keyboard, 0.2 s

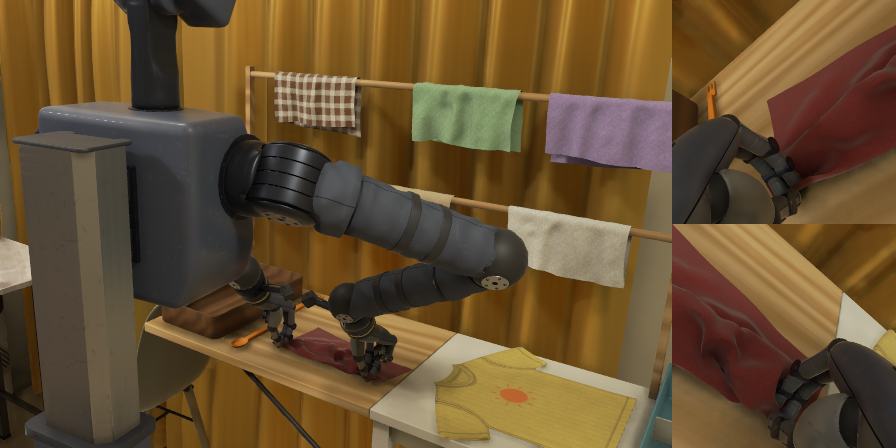R 86 664 1207, 1 100 1, 56 -1 83, 0, tips 16 43 121, 23 58 124, 5 56 124, -10 43 56, -22 42 51. L -101 664 1333, 1 100 1, -55 1 -83, 0, tips 16 -42 122, 23 -56 124, 6 -56 124, -10 -43 56, -22 -42 51. Base. Camera 680, 1 28 96, 100 -4 0

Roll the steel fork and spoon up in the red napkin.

R> d3 r6 s1 k1 j1 L> r6 w2 k1 j1
